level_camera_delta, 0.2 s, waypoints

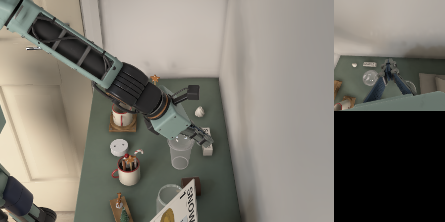R 95 761 698, 60 77 20, 32 0 -95, 0. Camera 1842, 1 69 72, 100 -1 0

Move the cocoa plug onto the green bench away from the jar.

R497507501499502503540
